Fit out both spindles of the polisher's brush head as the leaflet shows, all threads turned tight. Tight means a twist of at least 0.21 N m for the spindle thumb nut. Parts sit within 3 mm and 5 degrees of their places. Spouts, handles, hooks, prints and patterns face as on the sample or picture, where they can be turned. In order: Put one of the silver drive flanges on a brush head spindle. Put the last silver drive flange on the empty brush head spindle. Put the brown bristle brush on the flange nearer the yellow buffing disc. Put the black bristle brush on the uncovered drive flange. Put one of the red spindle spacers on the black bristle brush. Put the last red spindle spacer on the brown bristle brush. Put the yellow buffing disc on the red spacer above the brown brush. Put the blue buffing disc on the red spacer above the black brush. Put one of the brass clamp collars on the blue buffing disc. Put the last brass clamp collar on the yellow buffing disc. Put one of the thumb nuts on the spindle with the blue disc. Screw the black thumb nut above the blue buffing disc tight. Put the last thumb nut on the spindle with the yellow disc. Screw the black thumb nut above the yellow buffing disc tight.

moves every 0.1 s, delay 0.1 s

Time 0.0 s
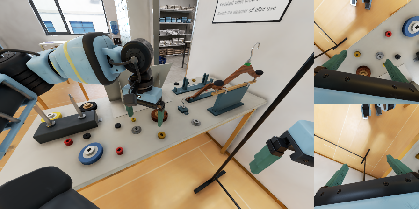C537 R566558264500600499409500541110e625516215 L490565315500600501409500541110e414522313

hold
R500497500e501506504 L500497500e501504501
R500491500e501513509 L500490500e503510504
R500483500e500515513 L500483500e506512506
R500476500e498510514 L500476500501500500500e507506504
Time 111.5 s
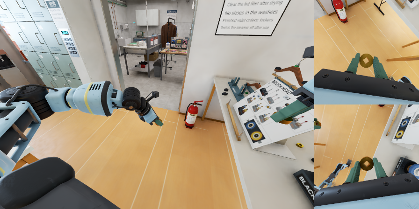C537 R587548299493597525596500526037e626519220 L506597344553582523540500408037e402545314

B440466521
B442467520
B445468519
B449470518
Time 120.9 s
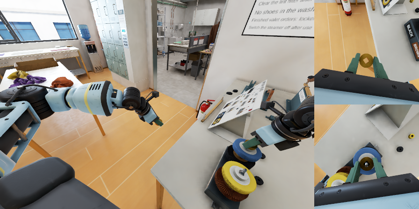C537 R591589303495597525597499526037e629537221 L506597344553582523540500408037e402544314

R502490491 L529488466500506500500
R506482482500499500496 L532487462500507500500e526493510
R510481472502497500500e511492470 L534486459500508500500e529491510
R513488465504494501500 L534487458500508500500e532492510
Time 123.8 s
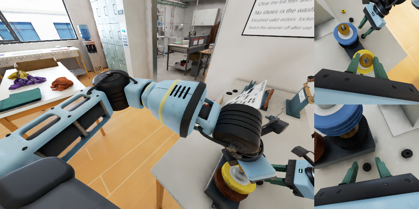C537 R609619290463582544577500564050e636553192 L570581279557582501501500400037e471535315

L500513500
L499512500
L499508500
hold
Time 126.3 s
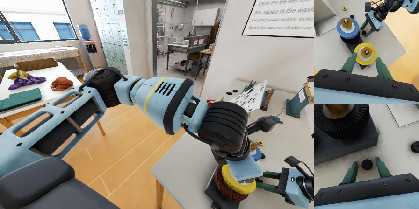C537 R609630288464582545577500563050e636556192 L563578279557582500501500400054e464533317

hold
R500500500500500500469
hold
hold
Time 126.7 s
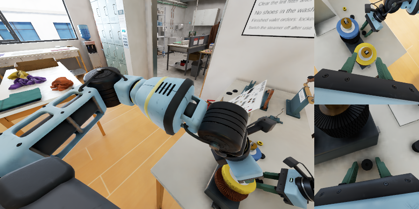C537 R609631288464582545577500563046e636557192 L563578279557582500501500400054e464533317

hold
hold
hold
R500485500500499500500
R501469500
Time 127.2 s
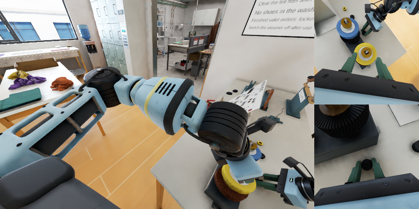C537 R609631288464582545577500563030e636557192 L563578279557582500501500400054e464533317

R503457500499496499500
R505453499498493499500
R507450498498490499500
R509451498498487499500e501484505
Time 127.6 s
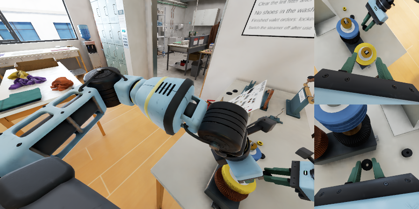C537 R610615288462583542574500568030e636552190 L563578279557582500501500400054e464533317

R508451500498485498500e500484510
R505451502499484498500e500485515
R498455507499483499500
R489460512499483500500
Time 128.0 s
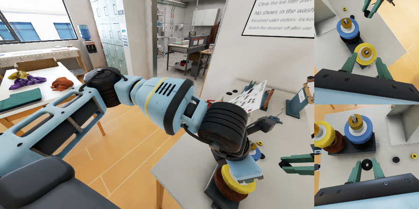C537 R613593288456584532558499582030e636545193 L563578279557582501501500400054e464533317

R479465520501483501500
R472475524501484502500
R473484522501487503500
R478490517501491503500
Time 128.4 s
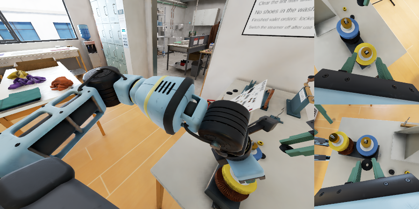C537 R607579294450584521538500592030e634540208 L562577279557582501501500400054e464532317

R487496510500495502500
R494498505500497501500
R498499502 L500500500
hold
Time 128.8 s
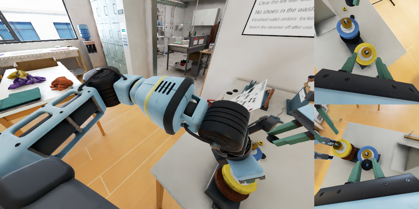C537 R599575300445582515526500597030e632540216 L563578279557582501501500400054e464532317

hold
R492502502
R484504504
R481504505501500500500
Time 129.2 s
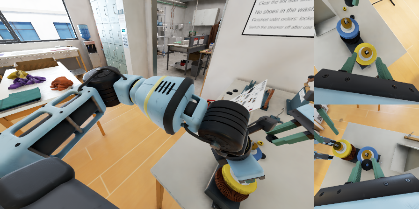C537 R598575301444582515526500597030e631540216 L562578279557582500501500400054e464532317

R481504505e498498504
R485505504
R490506503
R496509501
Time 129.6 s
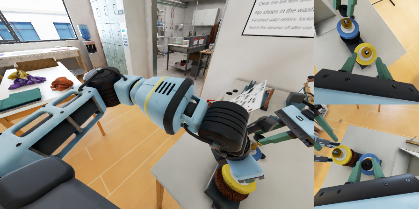C537 R590577303444582515526499597030e631540218 L563578279557582501501500400054e464532317

R499507500
R500506500
R500505500
R500504500
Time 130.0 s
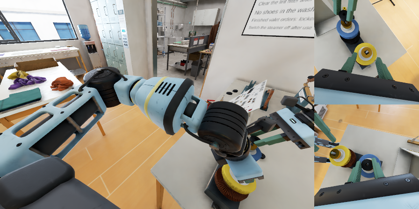C537 R589581303444582515526499597030e631542219 L563578279557582500501500400054e464533317

hold
hold
hold
R500502500
R500505500
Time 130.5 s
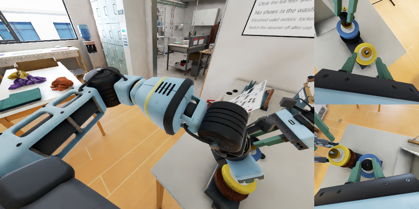C537 R589582303444582515526499597030e631542219 L563578279557582500501500400054e464533317

hold
hold
hold
hold
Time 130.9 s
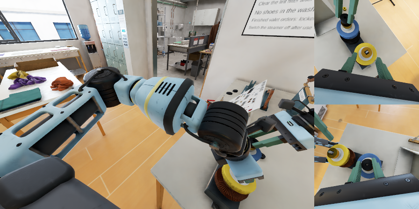C537 R589583303444582515526500597030e631543218 L563578279557582500501500400054e464532317

hold
R500499500500500500517
hold
R500500500
hold
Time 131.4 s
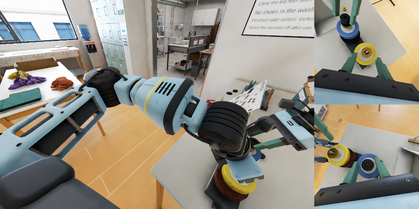C537 R589583303444582515526500597046e631543219 L563578279557582500501500400054e464533317

R500501500499500497500
R501501500498500492500
R501501500497500487500
R501502500496500484500
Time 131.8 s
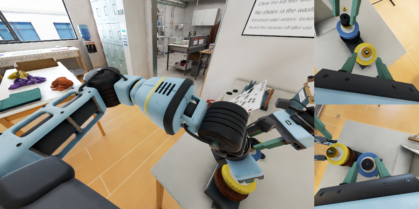C537 R589583303451586514526500597046e630542220 L563578279557582500501500400054e464533317

R501502500495501482500
R501502500495501481500
R502502499495500481500
R502502499495500482500
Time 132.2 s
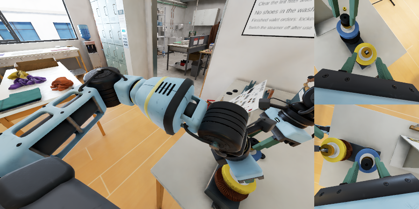C537 R590584303476597507526500596046e627536225 L563578279557582500501500400054e464533317

R502501500495500483500e489486515
R502501500496500486500
R501501500498500490500
hold
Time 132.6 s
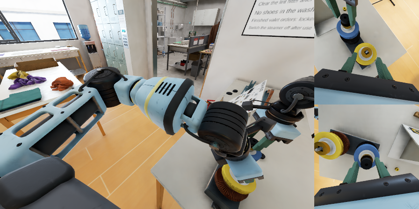C537 R591585303496600501526500597046e623531231 L563578279557582501501500400054e464533317

hold
hold
R500500500499481500493
R500500500499461500500
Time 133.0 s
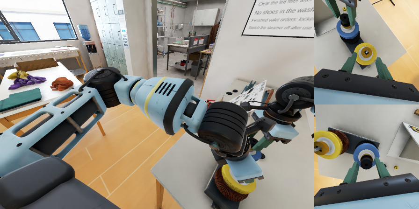C537 R591585303500600501523499597046e622530232 L563579279557582500501500400054e464533317

R500500500499453500500e500500500
R501500500500453499500
R500499500500453499500
R500499500500453499500
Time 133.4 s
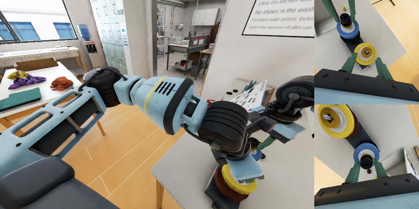C537 R591585303501600500456500590039e622530232 L563578279557582501501500400054e464532317

R500501500499454499500
R500501500499453500500e500501500
R500500500499453500500
R500500500500453499500
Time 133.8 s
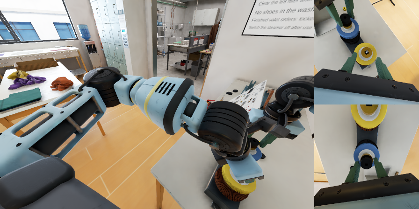C537 R591585303501600500409501541039e622532233 L563578279557582500501500400054e464533317

R500501500500453499500
R500500500500456499500
R500499500500473500500
R500500500500490500500
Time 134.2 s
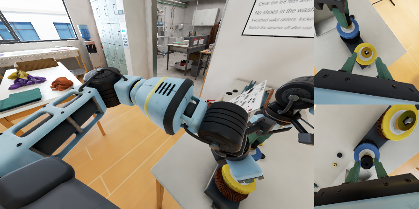C537 R591585303501600501403501478039e623533232 L563579279557582500501500400054e464533317

R500500500
R500500500500500500480
hold
R500500500
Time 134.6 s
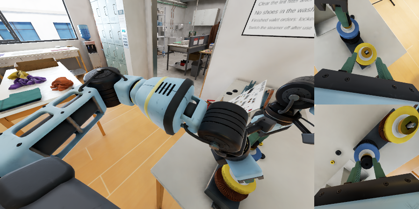C537 R591585303501600501403501474031e623534232 L563578279557582500501500400054e464533317

hold
R500500500500504500500
R500500500500523500500e499496501
R500500500500543501500
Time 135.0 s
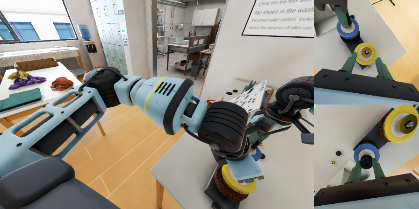C537 R591585303501600501402501480031e623533232 L563578279557582500501500400054e464533317

R500500500500553501500
R500500500500555501500e499495500
R500500500501555501500
R500500500501555501500
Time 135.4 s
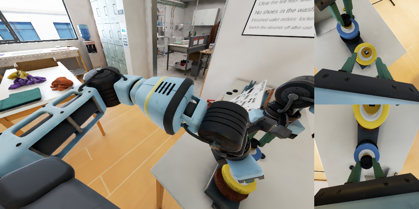C537 R591585303501600500416501554031e622532233 L563578279557582501501500400054e464533317

R500500500501556501500
R500500500501556501500
R500500500501555501500e501495497
R500500500502555501500
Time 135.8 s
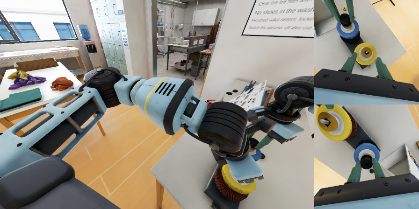C537 R591585303501600499483501598031e622531233 L563579279557582500501500400054e464533317

R500500500502555501500
R500500500501555501500
R500500500501555501500e500495499
R500500500501556500500
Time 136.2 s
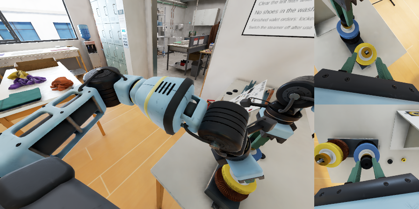C537 R591585303500600500560500580031e622529232 L563578279557582501501500400054e464532317

R500500501501556500500
R500500501501555501500
R500500501501555501500e501496499
R500500501501555501500
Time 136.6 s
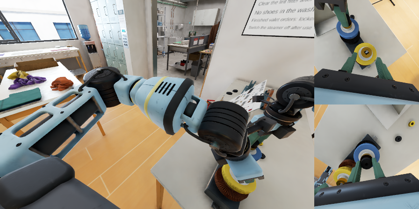C537 R591585303500600500598500521031e622528232 L563578279557582500501500400054e464532317

R500500501501555501500
R500500501501555501500e498494500
R500500501501556501500
R500500501501556501500
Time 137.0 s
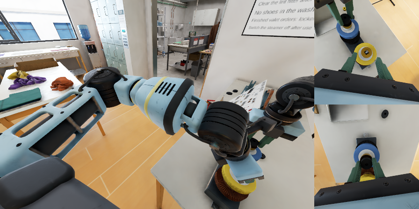C537 R591585303500600501576500435031e621525232 L563578279557582500501500400054e464532317

R500500501501555501500
R500500501501555501500e499494499
R500500501502555501500
R500500501502555501500
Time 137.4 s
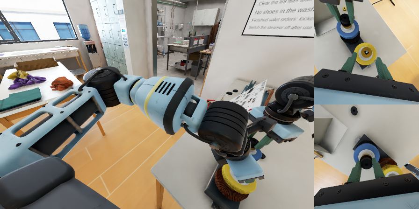C537 R591585303501600500515500401031e621523232 L563578279557582501501500400054e464532317

R500500500501555501500e498492499
R500500500501552500500
R500500500501533500500
R500500500501512500500
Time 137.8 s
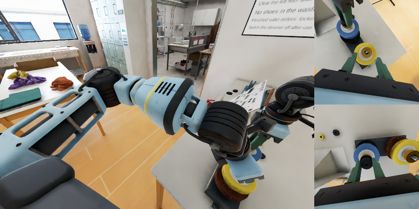C537 R591585303501600500434501425031e620520232 L563578279557582500501500400054e464532317

hold
hold
R500500500501500500510
R500500500501500500509
hold
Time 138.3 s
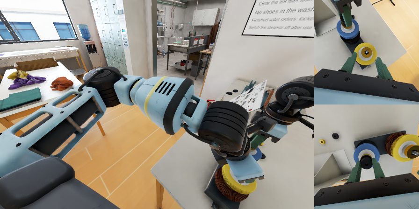C537 R591585303500600501431501428035e620520231 L563578279557582500501500400054e464532317

hold
R500500501500496499500
R500500500499478499500
R500500500499458499500
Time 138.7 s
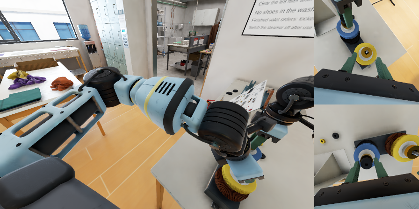C537 R591585303501600501433502426040e620520231 L563578279557582500501500400054e464532317

R501500500500448500500
R500500500500446500500
R500500500500445499500
R500500500500445499500e501503500
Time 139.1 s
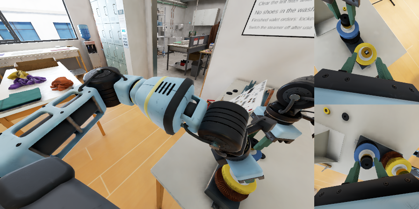C537 R591585303500600501486501401040e621523231 L563578279557582500501500400054e464532317

R500500500499446499500
R500500500499446499500
R500501500499446499500
R500500500500446499500e501504500
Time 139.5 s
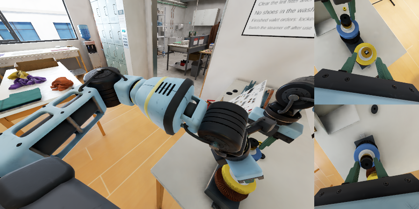C537 R591585303500600501569500428040e622526232 L563578279557582500501500400054e464533317

R500500500500446500500
R500500500500445500500
R500500500500445499500e501503500
R500500500500446499500
